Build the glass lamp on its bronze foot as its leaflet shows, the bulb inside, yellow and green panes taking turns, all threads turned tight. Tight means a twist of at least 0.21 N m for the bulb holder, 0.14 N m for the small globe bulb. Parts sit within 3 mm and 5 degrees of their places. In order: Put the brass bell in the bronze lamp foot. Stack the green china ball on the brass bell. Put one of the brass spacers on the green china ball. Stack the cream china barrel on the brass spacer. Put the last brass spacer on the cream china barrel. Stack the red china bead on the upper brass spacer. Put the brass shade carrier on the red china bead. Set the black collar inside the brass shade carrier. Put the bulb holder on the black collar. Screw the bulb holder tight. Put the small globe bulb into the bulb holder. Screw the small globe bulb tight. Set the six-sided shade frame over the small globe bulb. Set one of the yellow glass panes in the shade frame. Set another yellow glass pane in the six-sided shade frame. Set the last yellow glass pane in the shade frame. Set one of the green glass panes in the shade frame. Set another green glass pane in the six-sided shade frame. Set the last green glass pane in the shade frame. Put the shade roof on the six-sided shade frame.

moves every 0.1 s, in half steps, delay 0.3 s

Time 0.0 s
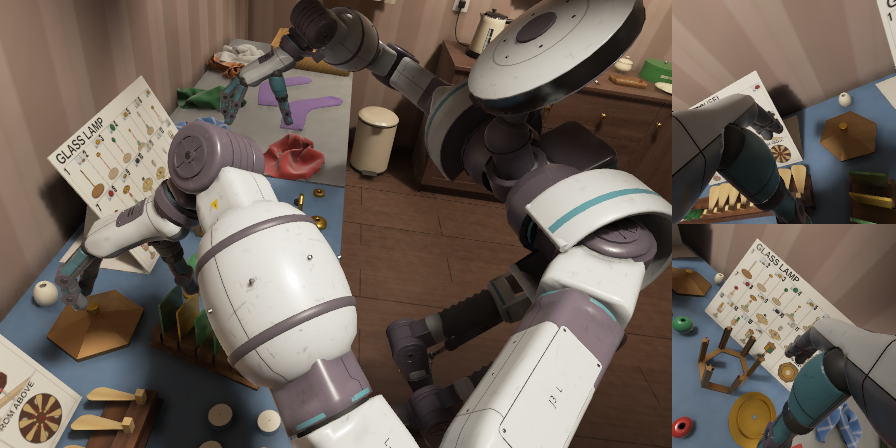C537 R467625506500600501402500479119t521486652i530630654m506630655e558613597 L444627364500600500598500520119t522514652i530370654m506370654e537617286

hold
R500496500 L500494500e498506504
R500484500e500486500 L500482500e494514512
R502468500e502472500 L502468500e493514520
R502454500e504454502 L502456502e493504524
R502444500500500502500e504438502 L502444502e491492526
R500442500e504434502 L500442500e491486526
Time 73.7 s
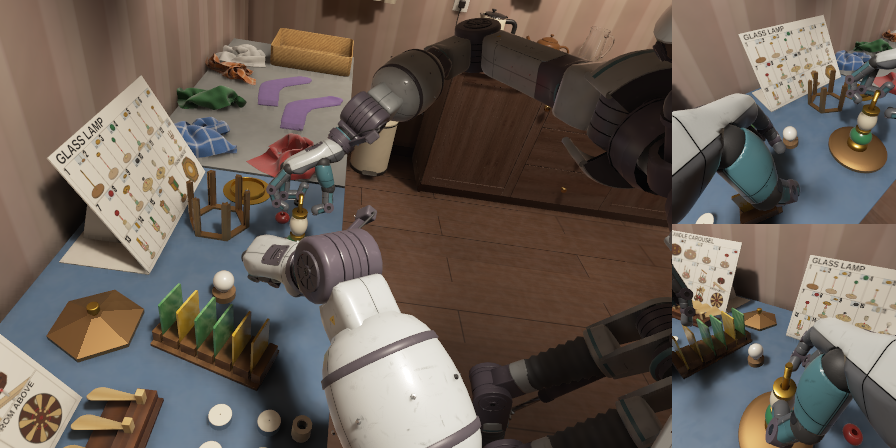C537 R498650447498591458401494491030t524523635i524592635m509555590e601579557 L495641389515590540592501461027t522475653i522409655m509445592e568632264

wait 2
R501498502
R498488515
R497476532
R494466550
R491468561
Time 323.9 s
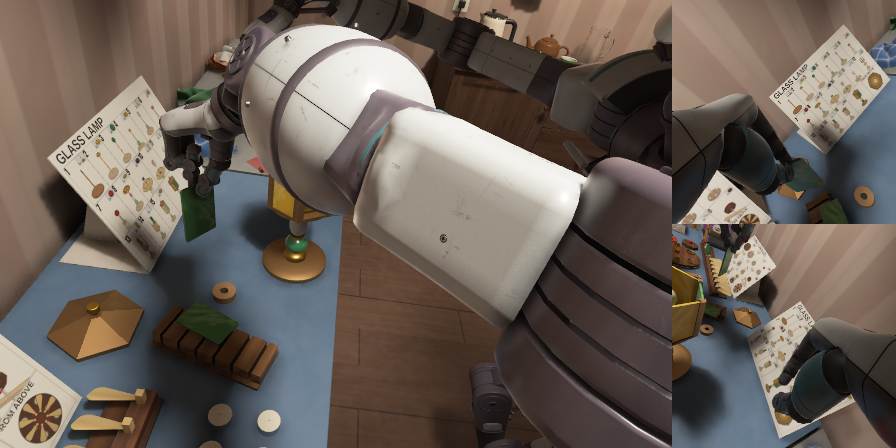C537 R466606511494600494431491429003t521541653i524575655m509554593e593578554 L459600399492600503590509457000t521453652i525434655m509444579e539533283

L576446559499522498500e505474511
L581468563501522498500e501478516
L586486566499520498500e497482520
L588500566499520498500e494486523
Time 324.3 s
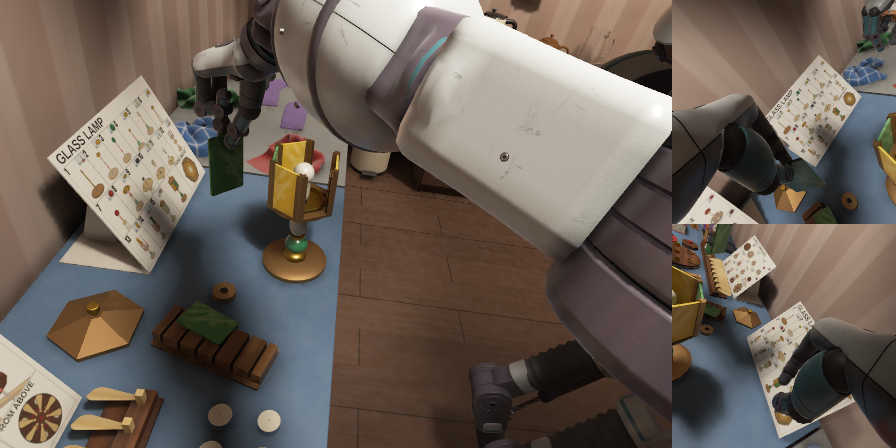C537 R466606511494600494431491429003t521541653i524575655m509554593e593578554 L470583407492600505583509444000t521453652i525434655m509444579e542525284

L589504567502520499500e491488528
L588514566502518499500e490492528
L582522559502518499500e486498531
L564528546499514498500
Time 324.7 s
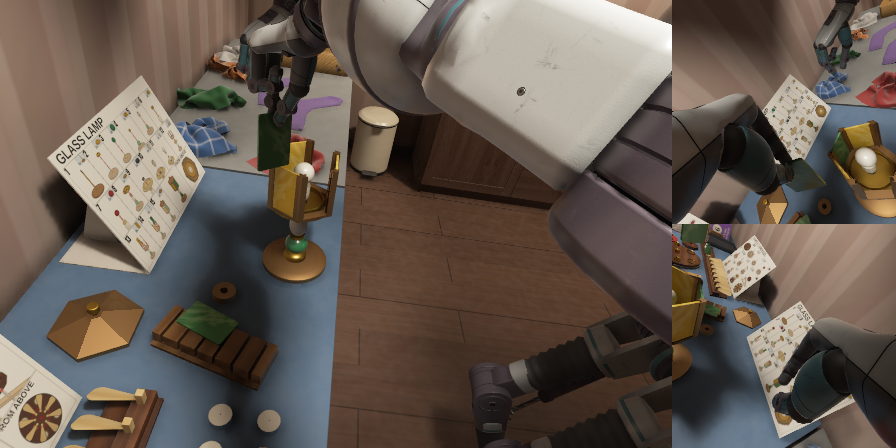C537 R466606511494600494431491429003t521541653i524575655m509554593e593578554 L487579420493600505574508433000t521453652i525434655m509444579e542521288

L541524532499510498500
L519516515
L507506504502502499500
Lt503485495
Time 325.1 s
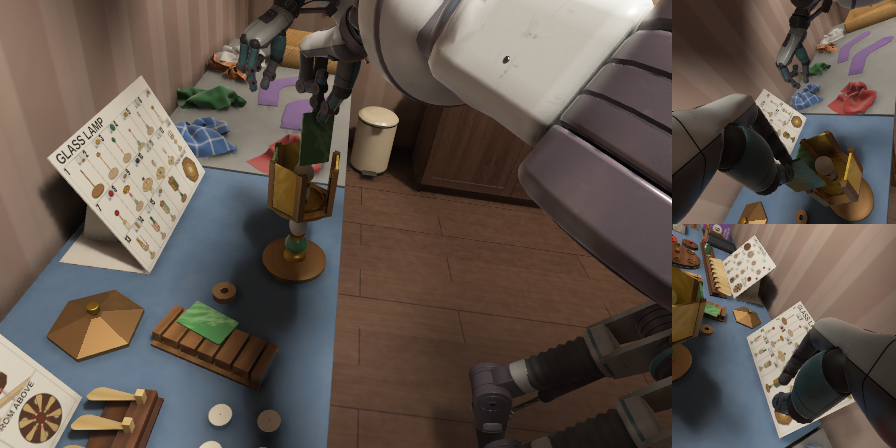C537 R466606512493600494431491429003t521541653i524575655m509554593e593578554 L504582432494600506565509425000t521453652i525434655m509444579e539520294

hold
hold
L497510503
L495520506500498500500
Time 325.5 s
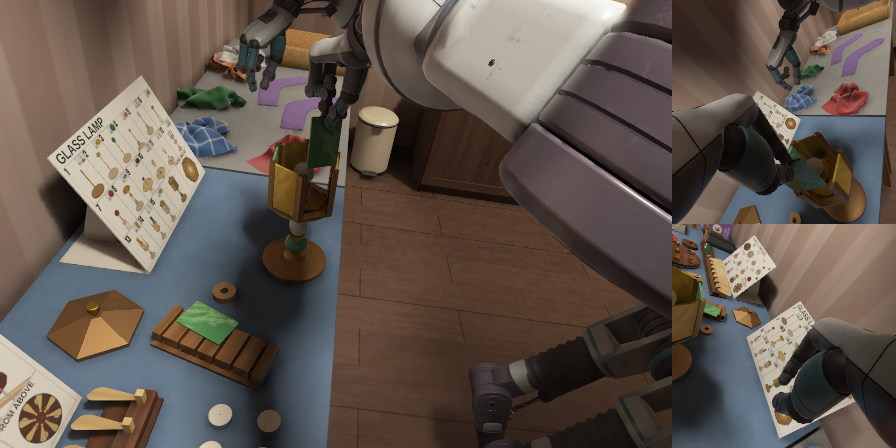C537 R466606511494600494431491429003t521541653i524575655m509554593e593578554 L506585433494600507564509423000t521453652i525434655m509444579e538521295

L497526503
L498522501
L499520498e498504501
L500518500
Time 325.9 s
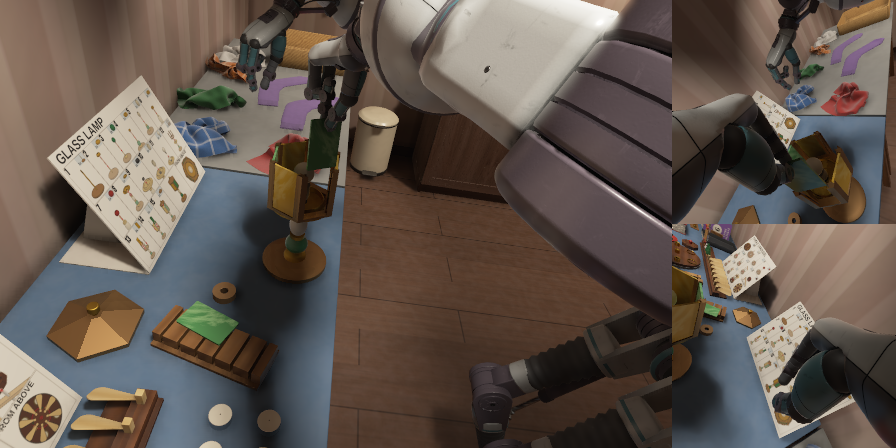C537 R466606511493600494431491429003t521541653i524575655m509554593e593578554 L506586434495600507564509424000t522453652i525434655m509444579e538522295

L500512500
L500506500
hold
hold
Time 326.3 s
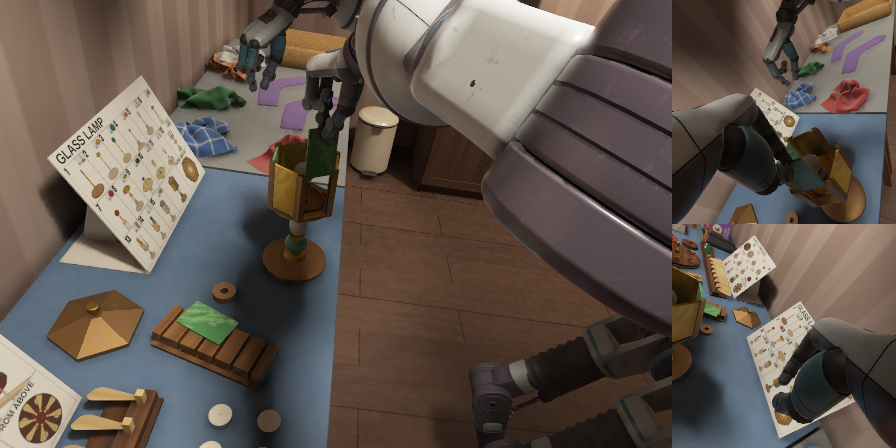C537 R466606511494600494431491429003t521541653i524575655m509554593e593578554 L506591434494600507564509424000t522453652i525434655m509444579e537523296

L501516498502500501500
L503536495503500503500
L505554494503500503500
L503556497505502503500e490532495
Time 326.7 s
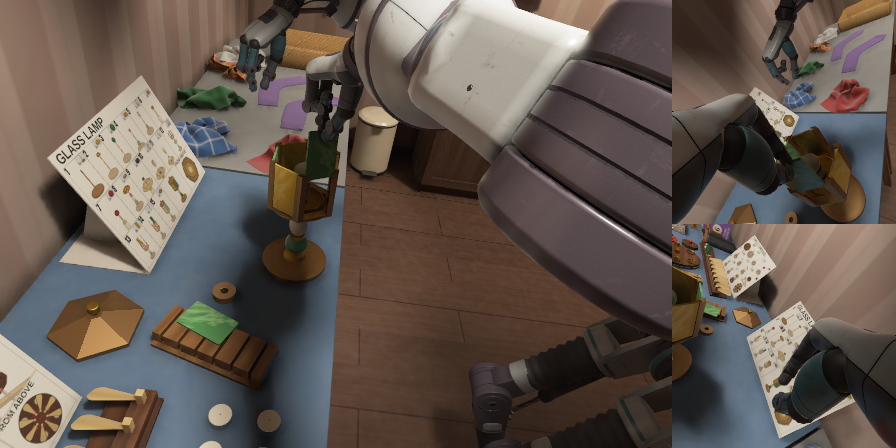C537 R466606511494600494431491429003t521541653i524575655m509554593e593578554 L506592434494600507564509424000t522453652i525434655m509444579e537523296

L501560498e489534497
L501560498e488532502
L502554499
L500544500
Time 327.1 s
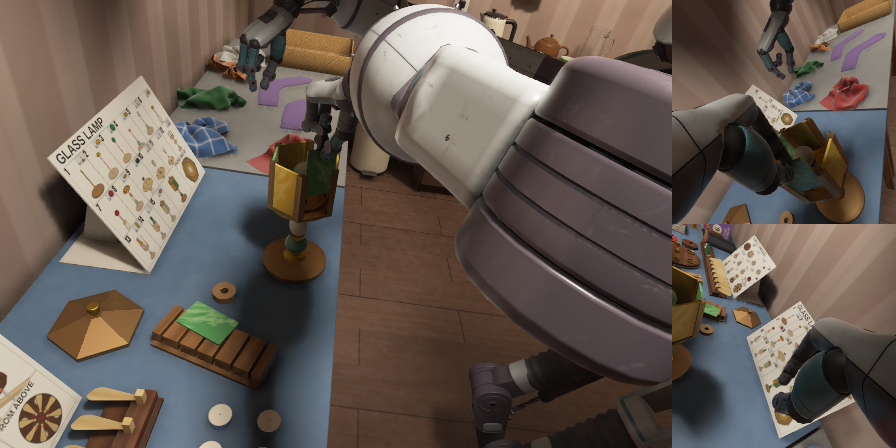C537 R466606511494600494431491429003t521541653i524575655m509554593e593578554 L506602433492599510564512424000t522453652i525434655m509444579e535529294

L500534500
L500522500
L500512500
hold
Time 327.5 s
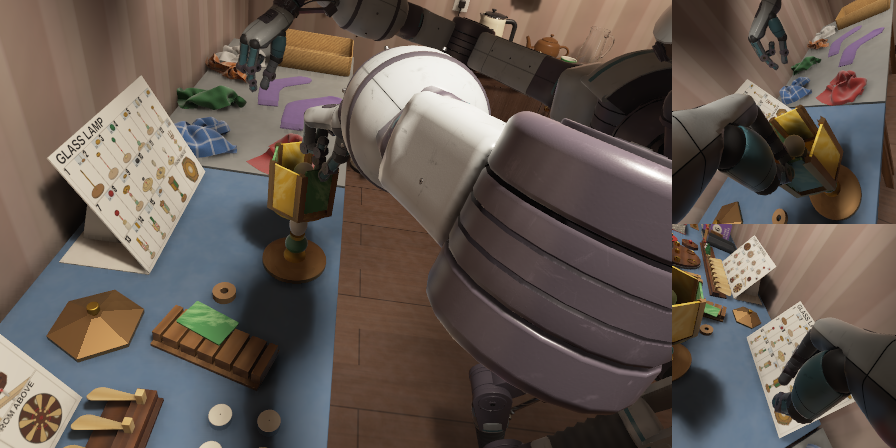C537 R466606511494600494431491429003t521541653i524575655m509554593e593578554 L506612433493599510563513424000t522453652i525434655m509444579e533535294

hold
L500502500
hold
Lt502492498i501508498
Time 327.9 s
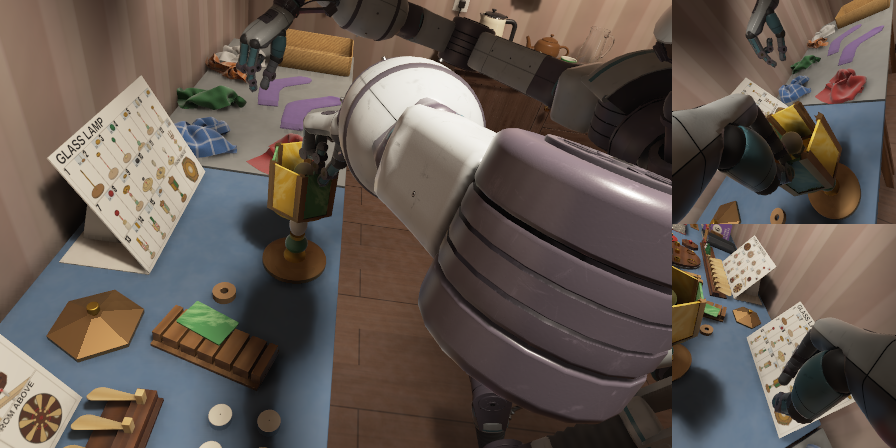C537 R466606511494600494431491429003t521541653i524575655m509554593e593578554 L506614433492599510563513424000t522453652i525434655m509444579e532538294

Lt500499500i500501500
Lt500501500i500500499
Li500499500
Lt501500500i500498500
Lt501500500i499494501
Lt501504499i499489500m500500501
Lt501507499i499489498m500501506
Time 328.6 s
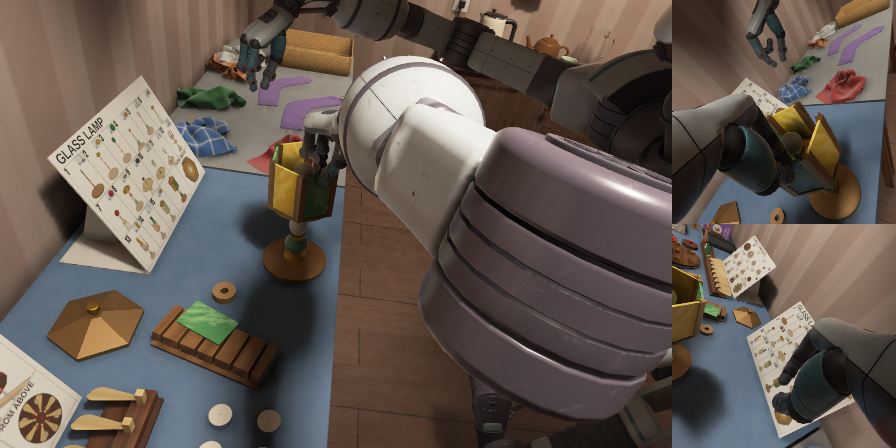C537 R466606512494600494431491429003t521541653i524575655m509554593e593578554 L506614433492599510563513424000t521455653i525434655m509444579e532538295

Lt500506500i499490498m500502509
Lt499502501i499496500m500500506
Lt499499501i499500501m500500503
Lm500500503
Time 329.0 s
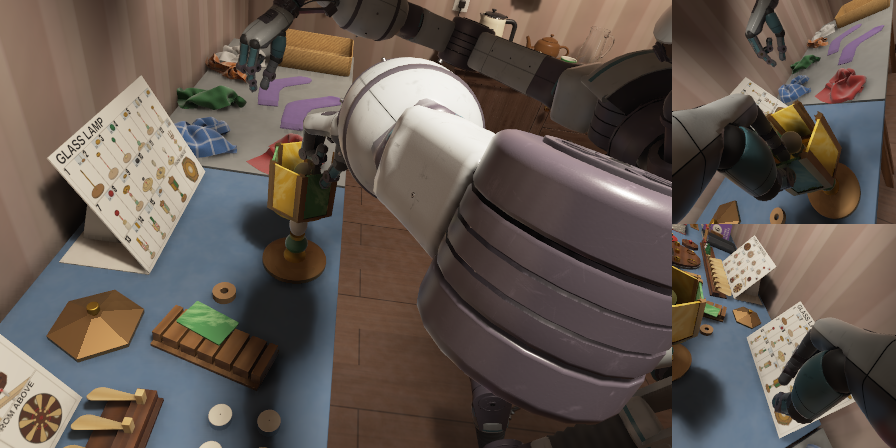C537 R466606511494600494431491429003t521541653i524575655m509554593e593578554 L506614433492599510563513424004t522460652i524426654m509445583e532538295

Li500502500m500500503
Lt500499500m500500503
Lm500500503
Lm500500503
L500488500
L500468500e509474502
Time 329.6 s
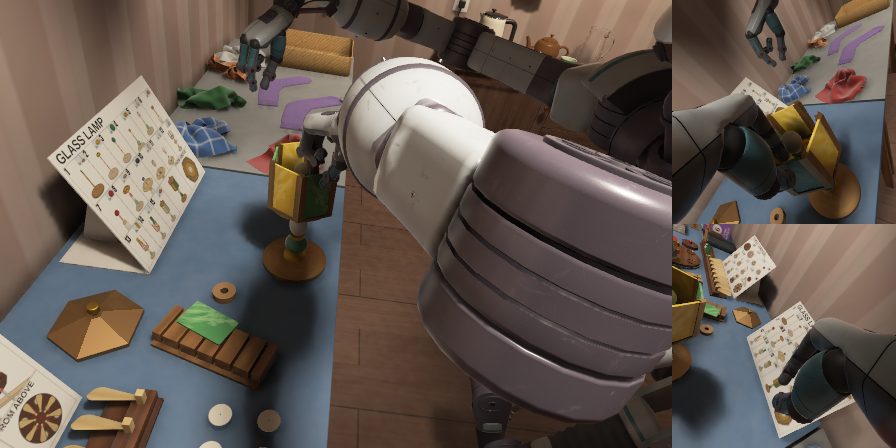C537 R466606511494600494431491429003t521541653i524575655m509554593e593578554 L506614433492599510563513424004t521460653i524424655m509446590e532538295

L494450495500498500500
L488438489498496501500
L471442471498494499500
L445452449499490498500e527476463
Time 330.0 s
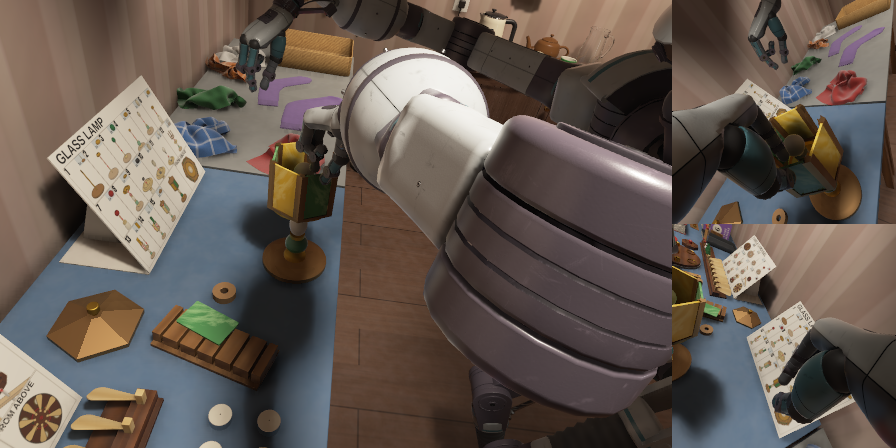C537 R466606511494600494431491429003t521541653i524575655m509554593e593578554 L506610433492599510564513424004t521459653i524425655m509446593e532536294

L427472430499486496500e526492455
L418484422498484499500e524498455
L418498420498484499500e519510459
L416504423498486499500e516514462
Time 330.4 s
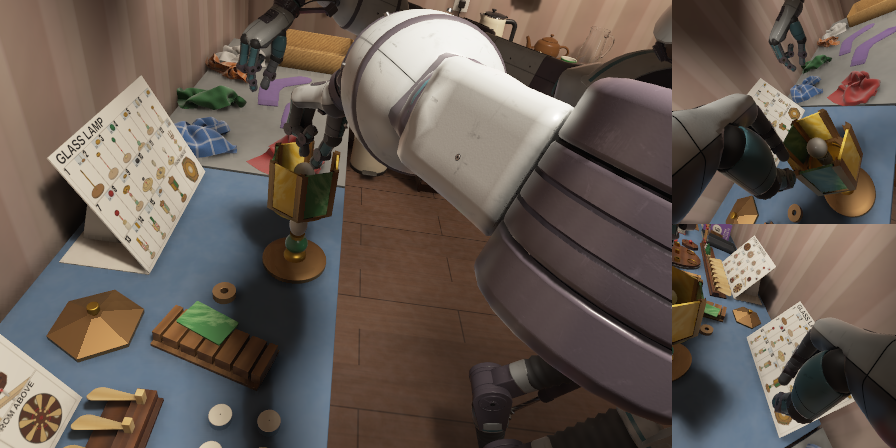C537 R466606512493600494431491429003t521541653i524575655m509554593e593578554 L498600426492599509568512427004t521459653i524425655m509446593e537530290

L421520425497484497500e511520467
L425538429498484499500e507522475
L433560436498482499500
L440576445498482499500
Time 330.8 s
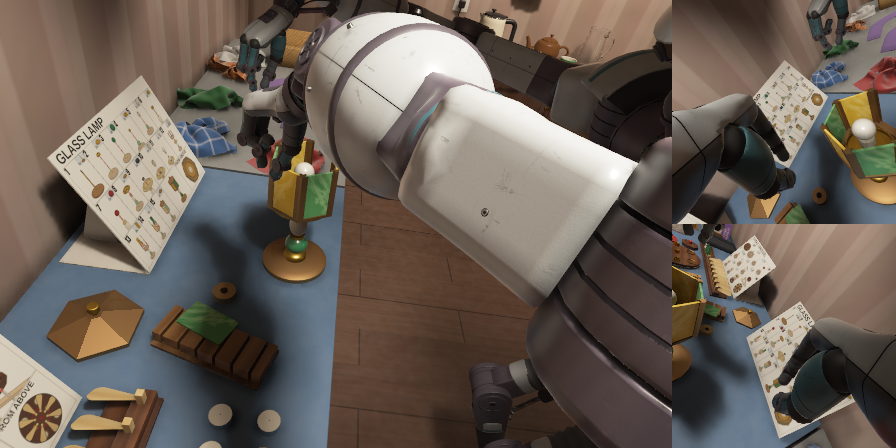C537 R466606511493600494431491429003t521541653i524575655m509554593e593578554 L482599410494600507575509435004t521459653i524425655m509446593e541531281

L451590454497484497500
L460598464498484499500e485546500
L468604470498484499500e485542505
L474608474498486499500e483546507
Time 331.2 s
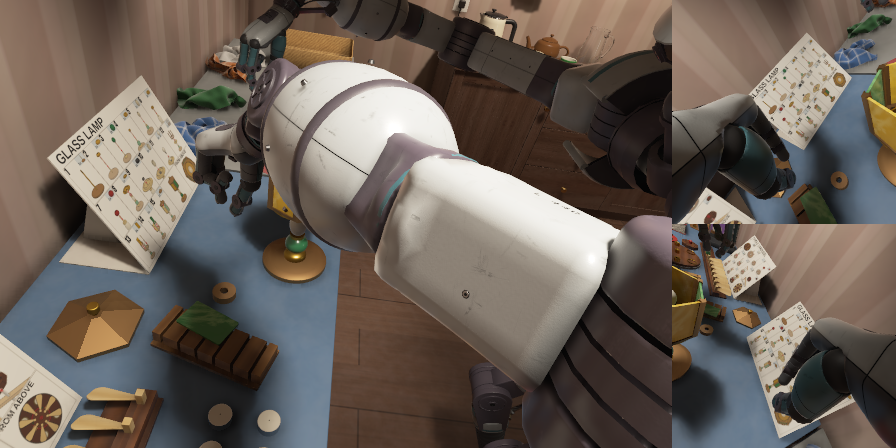C537 R466606511493600494431491429003t521541653i524575655m509554593e593578554 L469612398495600505583507444004t521459653i524425655m509446593e541537277

L474606476498486499500e483550507
L474610476498486499500e481558508
Re500502500 L474606476498486501500e484558511
L476608474498486499500e484562511
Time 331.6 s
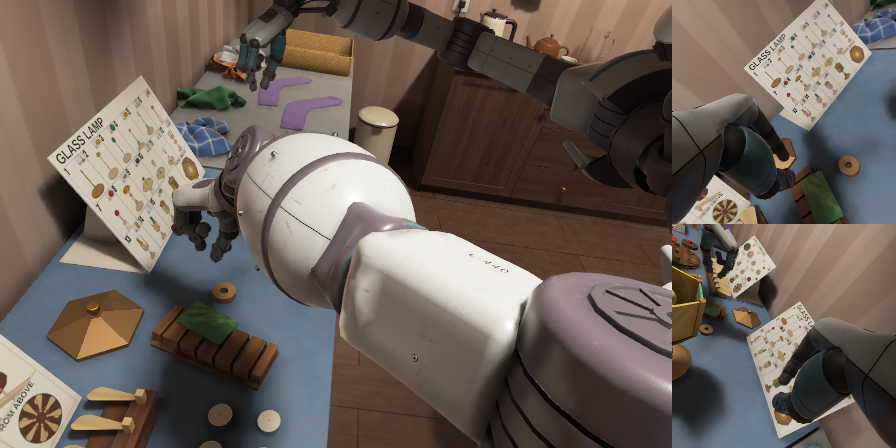C537 R466606511493600494431491429003t521541653i524575655m509554593e593578554 L462632392497600503588504453004t521459653i524425655m509446593e538547278

L479590477498488501500e488552510
L485572484500490500500e490544509
L489540493500494500500
hold
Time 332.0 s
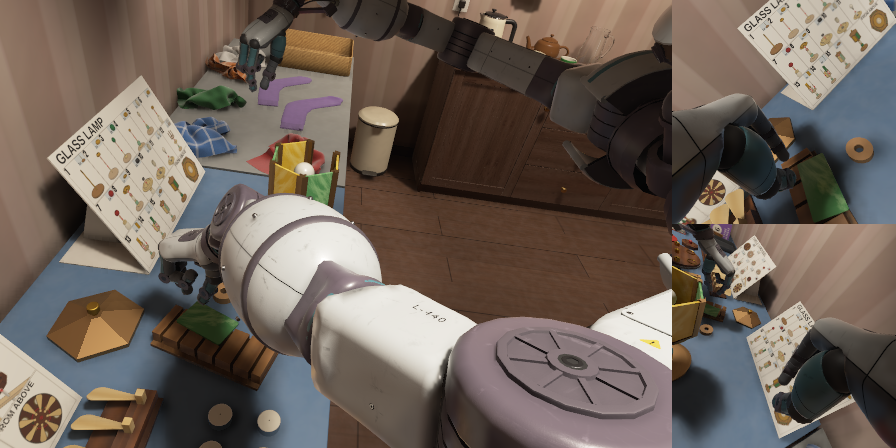C537 R466606511493600494431491429003t521541653i524575655m509554593e593579554 L457654387498600501592502462004t521459653i524425655m509446593e534558280

hold
L500498500
hold
L501504502
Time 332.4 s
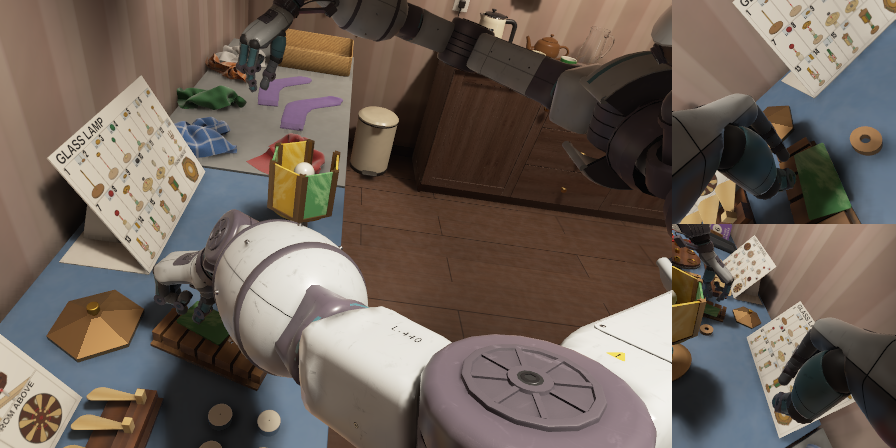C537 R466606511494600494431491429003t521541653i524575655m509554593e593579554 L455662385499600501594502465004t521459653i524425655m509446593e533564281

L504516513499504498500
L505528525499508496500
L506534527497510497500
L505532524498508499500
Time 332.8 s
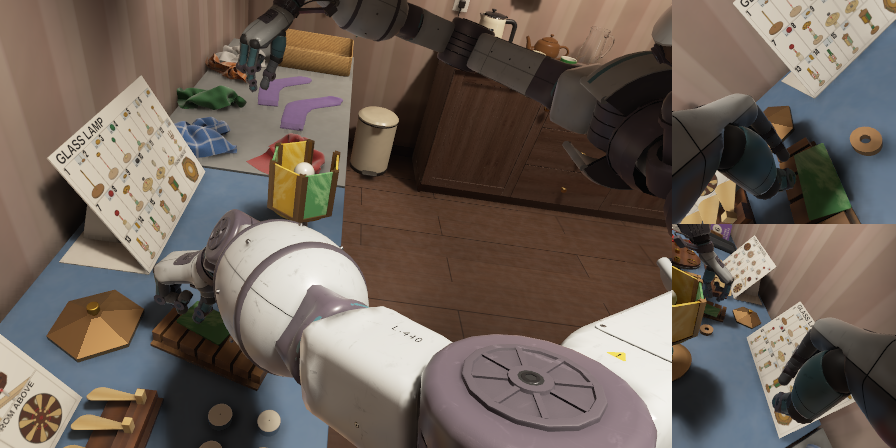C537 R466606511494600494431491429003t521541653i524575655m509554593e593579554 L455662385499600501594502465004t521459653i524425655m509446593e533564281

L504526513e492512515
L501520504500502500500e496508507
L500510500e499504502
Le500504500
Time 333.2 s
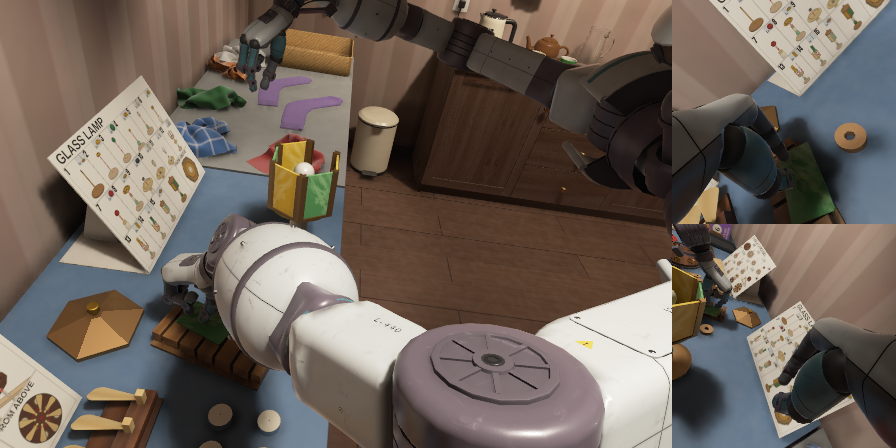C537 R466606512494600494431491429003t521541653i524575655m509554593e593579554 L457668390501600499591499459004t521459653i524425655m509446593e531567286

hold
hold
L500504500
L504504499
L511504495
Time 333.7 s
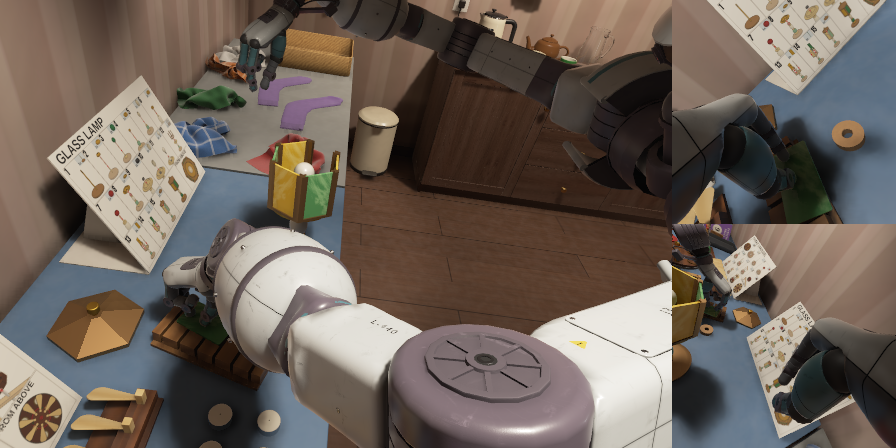C537 R466606511493600494431491429003t521541653i524575655m509554593e593579554 L457670391500600499591499459004t521459653i524425655m509446593e530568287

L516504491500498500500
L519504486
L521504485499496498500
L521504485e508496485
L519504488e507496488
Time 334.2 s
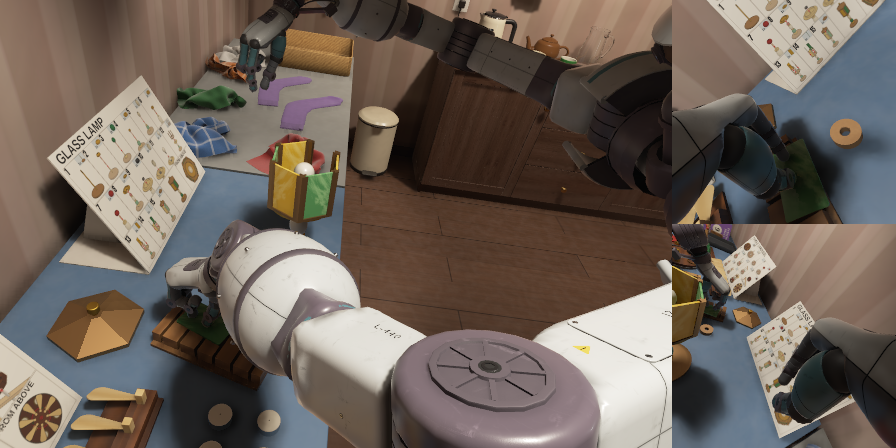C537 R466606512494600494431491429003t521541653i524575655m509554593e593579554 L458670390500600500591500459004t521459653i524424655m509446593e531569285

L519506488500498500500e508498485
L516506489
L510504493499498498500
hold
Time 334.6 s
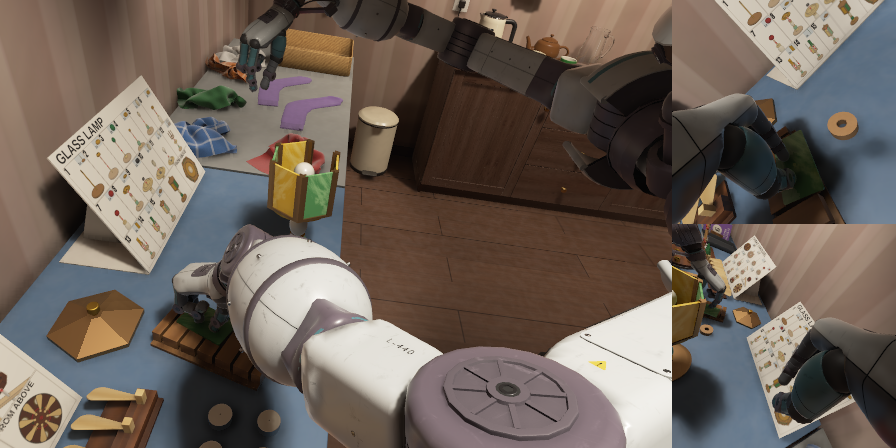C537 R466606511493600494431491429003t521541653i524575655m509554593e593579554 L462670387500600500592500461004t521459653i524424655m509446593e533568282

hold
hold
L500490500
L498478501499506498500
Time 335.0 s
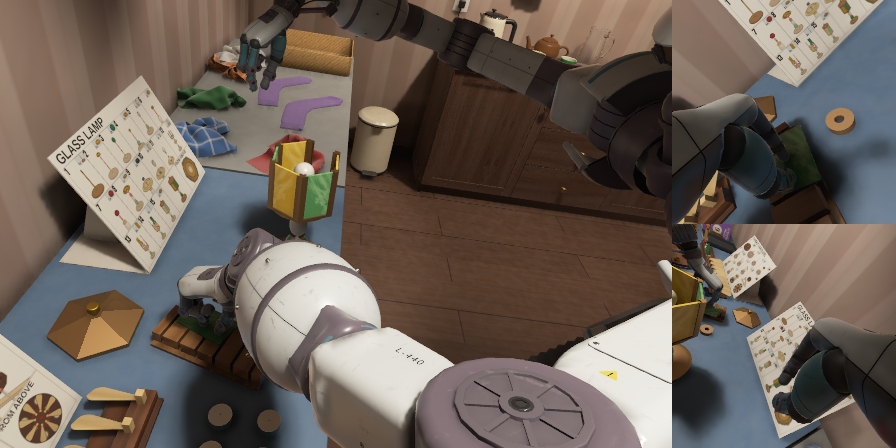C537 R466606511493600494431491429003t521541653i524575655m509554593e593579554 L464670386500600500592500462004t521459653i524424655m509446593e534568280

L489478505500526500500
L484488511500544500500e495468512
L481496512500550500500e489454526
L479496513500546500500e487452533
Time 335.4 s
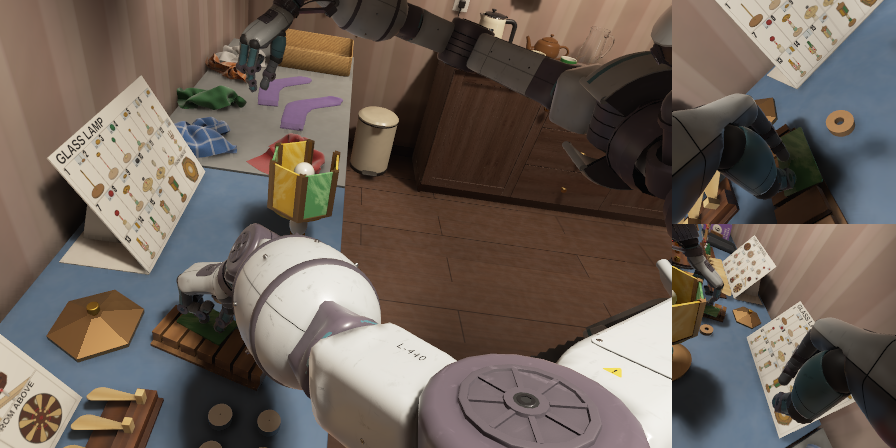C537 R466606511494600494431491429003t521541653i524575655m509554593e592579554 L464667386501600500591499459004t521459653i524425655m509446593e534567280

L483498511500544500500e490466528
L483498511502542499500e491502517
L484498509502542499500e496544499
L484502509502542499500e500578487
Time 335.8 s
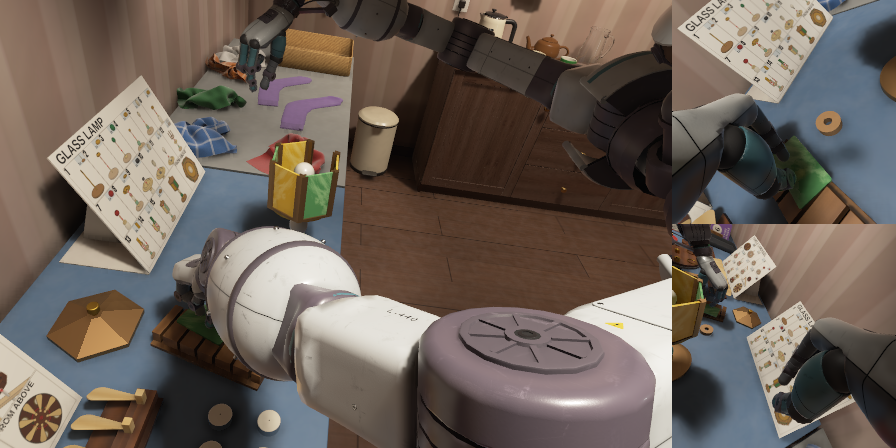C537 R466606511493600494431491429003t521541653i524575655m509554593e593579554 L460667388500600499573499432004t521459653i524425655m509446593e532559284

L482498510500542500500e503590489
L483502511499548498500e501608502
L479500515500556500500e496612520
L477502515500564500500e488594543
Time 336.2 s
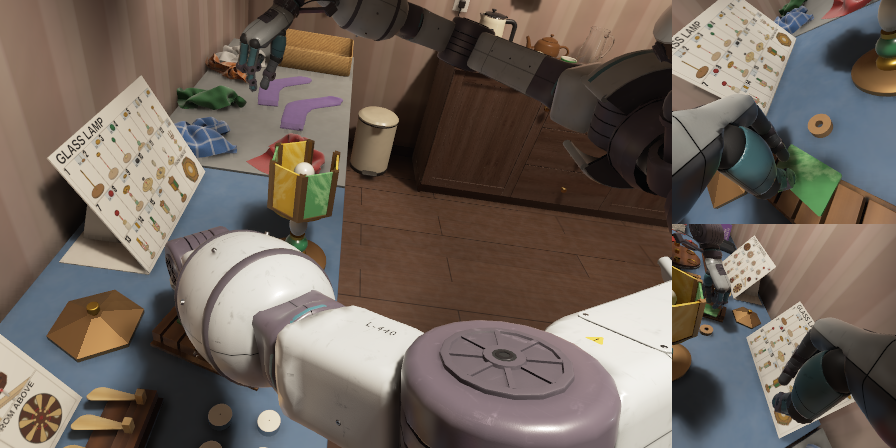C537 R466606511493600494431491429003t521541653i524575655m509554593e593578554 L457666391500600499550499413004t521459653i524425655m509446593e531565285

L476502518500570500500e475568572
L473500521500574500500e468542595
L473498521500574500500e464526611
L478504519498564499500e468516610
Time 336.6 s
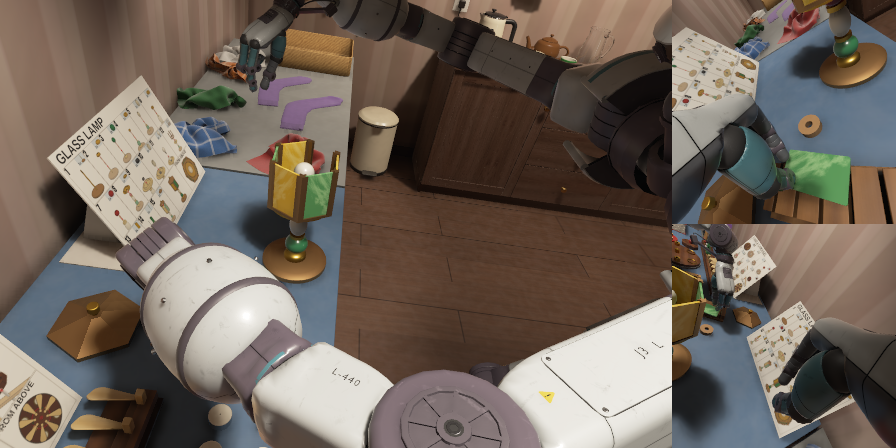C537 R466606511494600494431491429003t521541653i524575655m509554593e593578554 L453666393500600499512499401004t521459653i524425655m509446593e530586288

L485510513498544499500e476510588
L490514507496526501500
hold
L500504500
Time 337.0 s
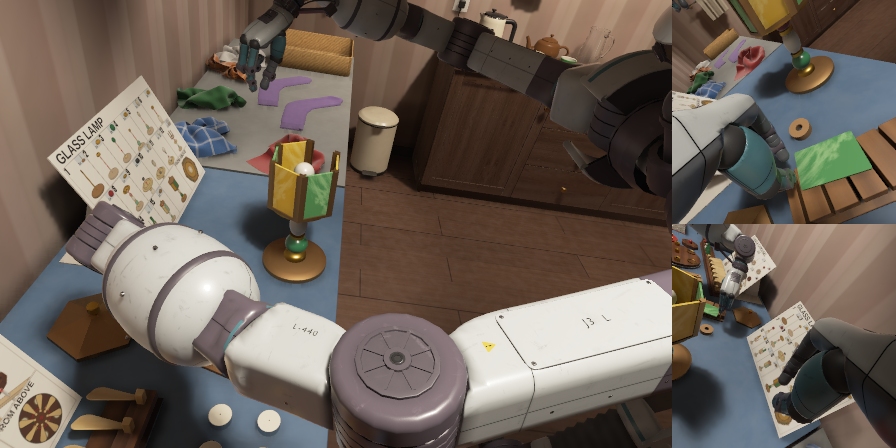C537 R466606512494600494431491429003t521541653i524575655m509554593e593578554 L448666397500600500465500406004t521459653i524425655m509446593e524593308

hold
L500500500
L498500501499500498500
L498508499
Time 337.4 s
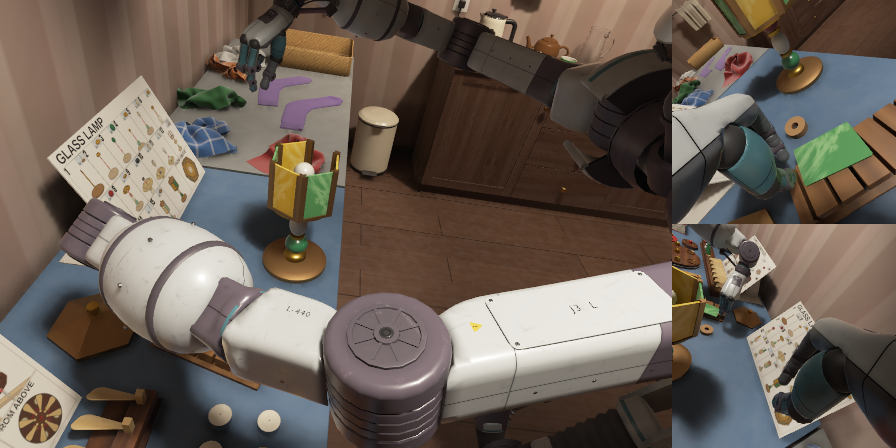C537 R466606511494600494431491429003t521541653i524575655m509554593e593578554 L447668398499600499459499409004t521459653i524425655m509446593e523593315

L494518495
L500518492
L508510491
L516502491
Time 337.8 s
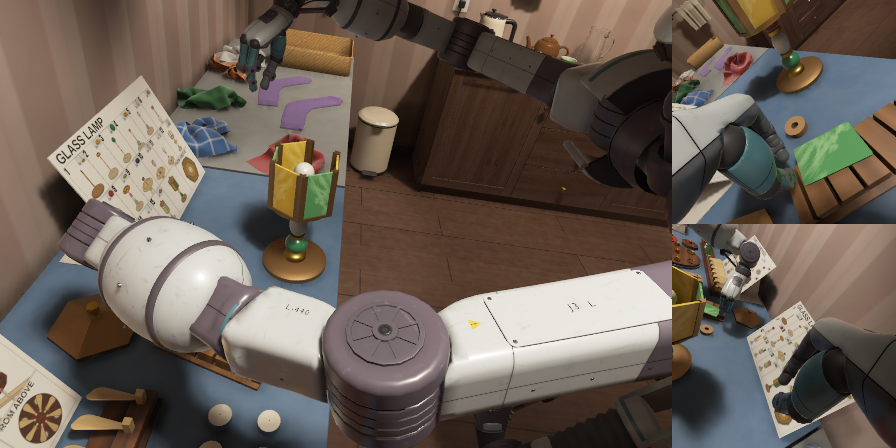C537 R466606512494600494431491429003t521541653i524575655m509554593e593578554 L447669398500600499459499409004t521459653i524425655m509446593e523594316

L520500490
L523498487
L525500486
L525500486e508494464
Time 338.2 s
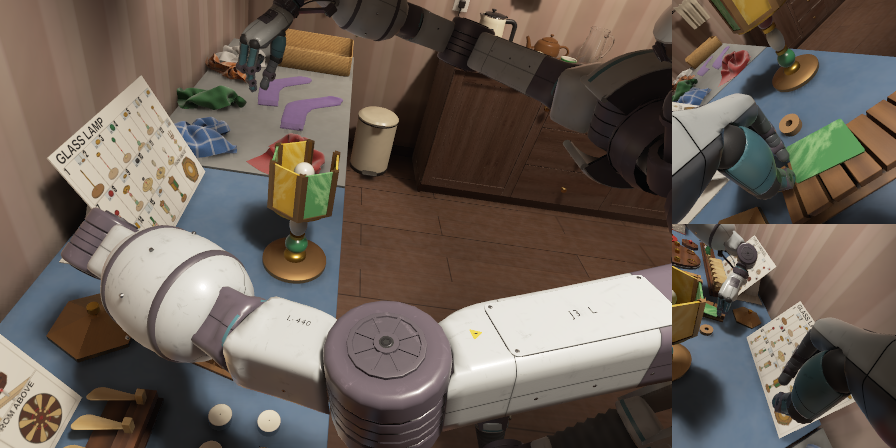C537 R466606511494600494431491429003t521541653i524575655m509554593e593578554 L449671396500600499459499409004t521459653i524425655m509446593e523595314

L526500488e509494466
L525500486e509496466
L525500486e508500471
L518500490
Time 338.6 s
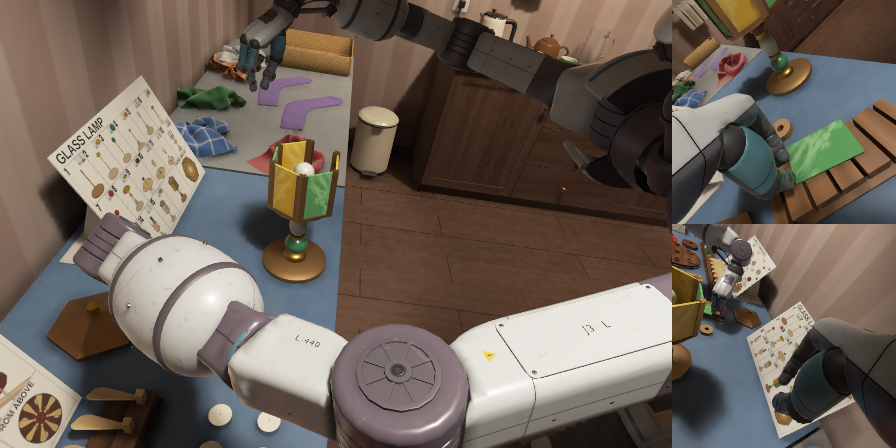C537 R466606511494600494431491429003t521541653i524575655m509554593e593578554 L454671393500600499459499409004t521459653i524425655m509446593e525595306

hold
hold
hold
hold
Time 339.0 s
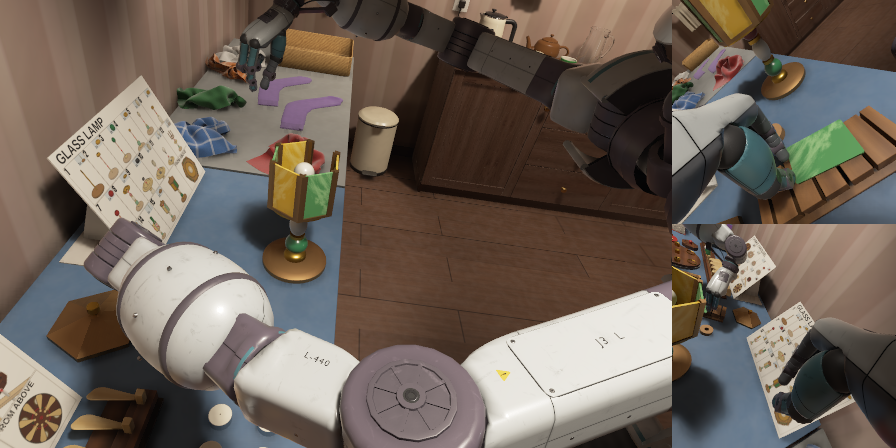C537 R466606511493600494431491429003t521541653i524575655m509554593e593578554 L458671391500600499459499409004t521459653i524425655m509446593e527594300

L510500493
L521500487
L528500483
L529500485
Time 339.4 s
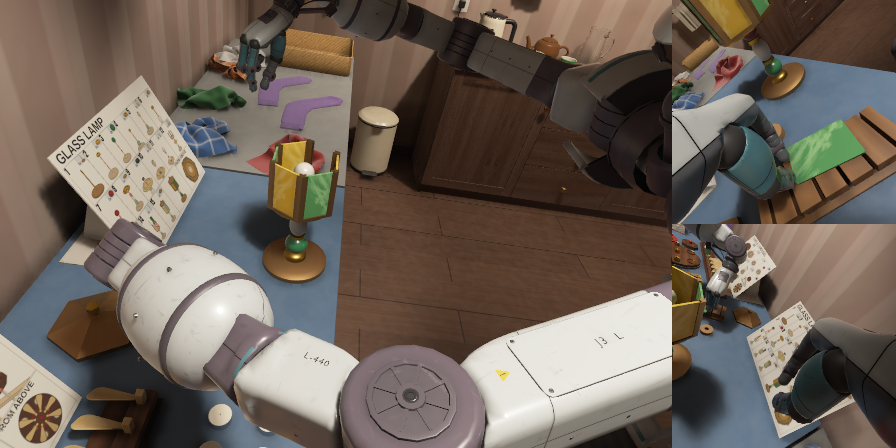C537 R466606511494600494431491429003t521541653i524575655m509554593e593578554 L458671391500600499459499409004t521459653i524425655m509446593e527594300

L529500485
L531500486e512494469
L531500485e512492469
L529500485
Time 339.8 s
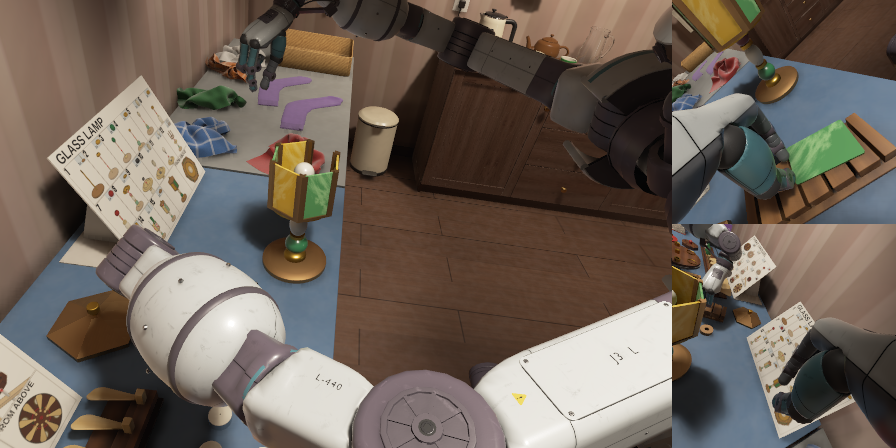C537 R466606511493600494431491429003t521541653i524575655m509554593e593578554 L464671388500600499459499409004t521459653i524425655m509446593e529594294

L529500485
L529500485
L527500486
L524500489
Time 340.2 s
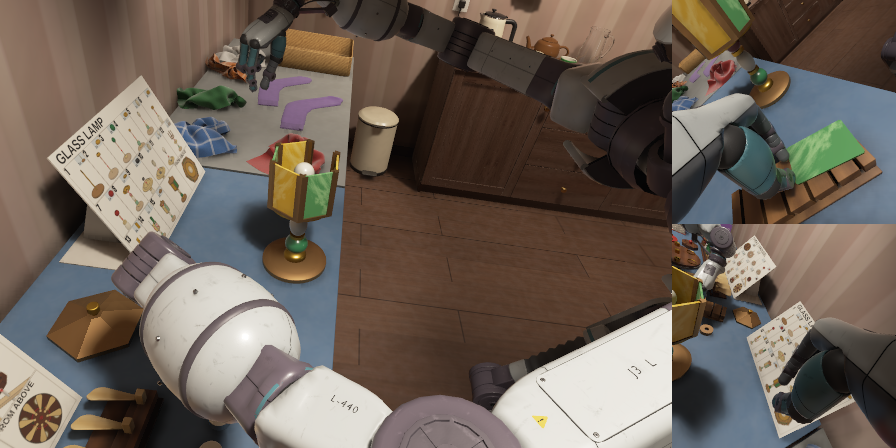C537 R466606511494600494431491429003t521541653i524575655m509554593e593578554 L470671385500600499459499409004t521459653i524425655m509446593e532593288

L517500493
hold
hold
hold
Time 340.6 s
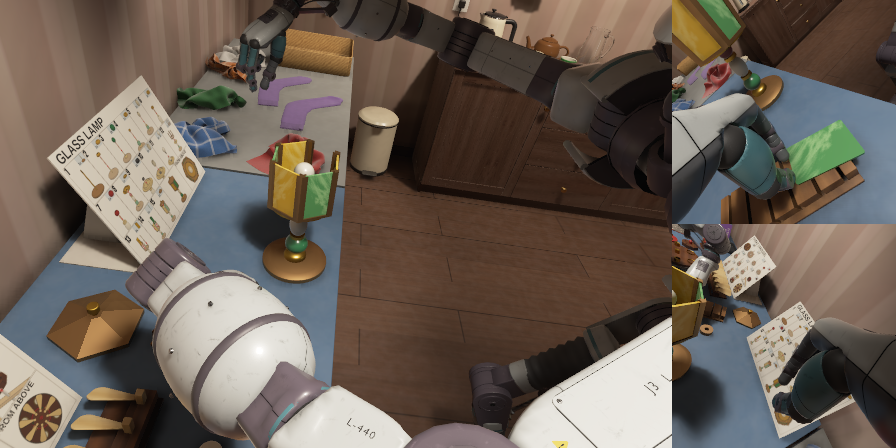C537 R466606511494600494431491429003t521541653i524575655m509554593e593578554 L475671382500600499459499409004t521459653i524425655m509446593e535593282

L498484501500502500500t500503500i499497500
L498468501501504502500e497478497
L512460497498516513500
L530468489494532523500i500499500
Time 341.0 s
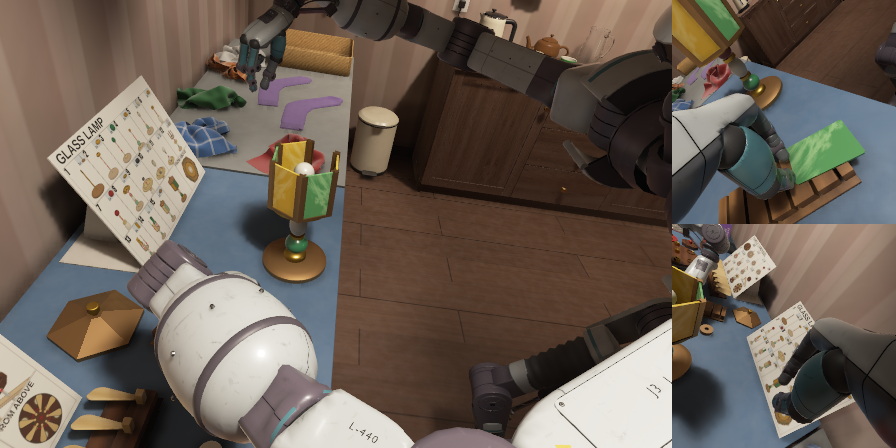C537 R466606511494600494431491429003t521541653i524575655m509554593e593578554 L475671382500600499459499409004t521459653i524425655m509446593e535593281

L547472482493548533500i500499500
L555474475491556540500e522464456
L560478472490560543500e529462450
L562480471490560543500e529464452
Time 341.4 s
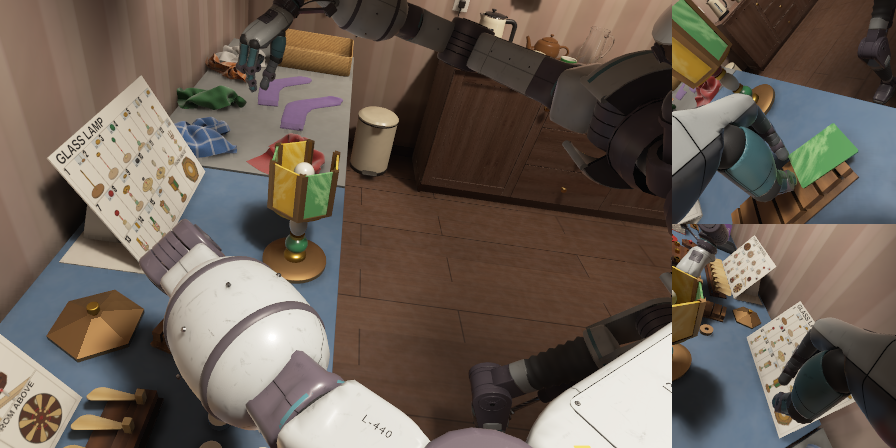C537 R466606512494600494431491429003t521541653i524575655m509554593e593579554 L478664381488599498446492416008t521462653i523422655m509446593e536588279

L562490471490560543500
L562502469490562543500
L559514468490562543500
L561524465490560543500e545494449
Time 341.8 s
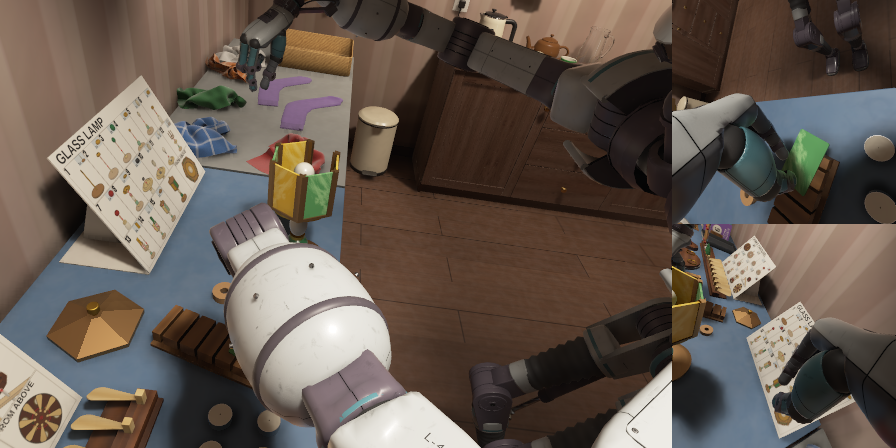C537 R466606511494600494431491429003t521541653i524575655m509554593e593578554 L489659375458591503423467446008t521462653i523421655m509446593e541582269

L561530465489558541500
L557530468491556538500
L543534477493544531500
L525538486494532523500
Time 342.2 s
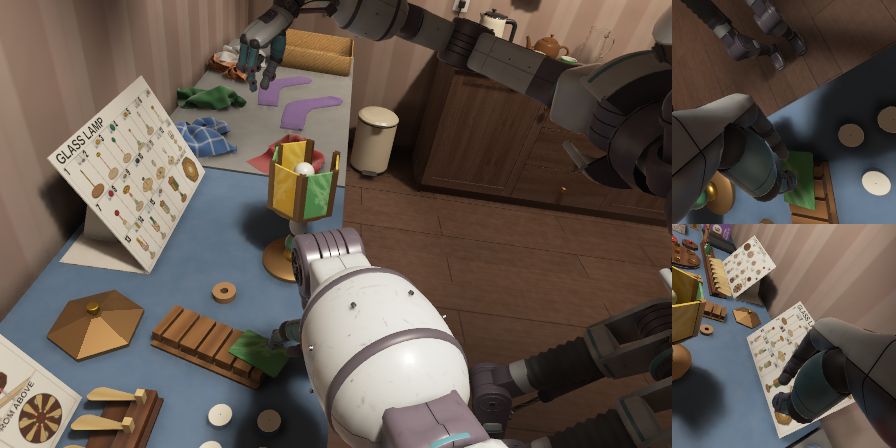C537 R466606511494600494431491429003t521541653i524575655m509554593e593579554 L500662370437575520422439483008t521462653i523421655m509446593e550580258

L509540495496518514500
L498536499498510507500
L496522501
L498508499
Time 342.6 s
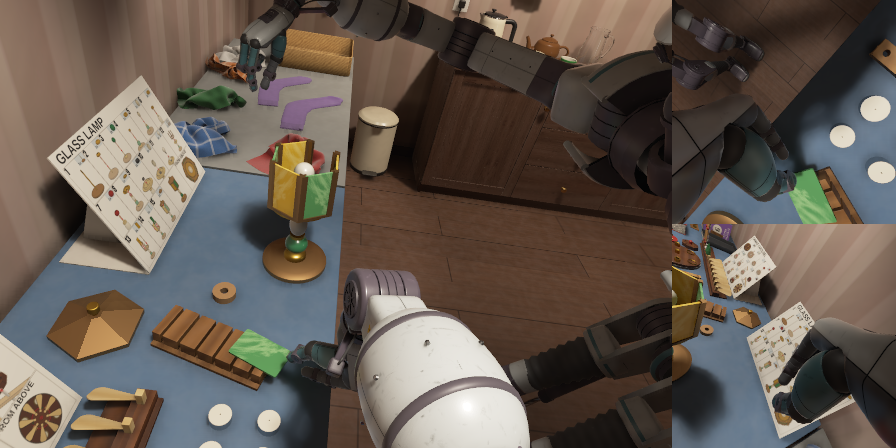C537 R466606511493600494431491429003t521541653i524575655m509554593e593579554 L508668366431563536435424507008t521462653i523421655m509446593e558582250

hold
hold
hold
L492504509
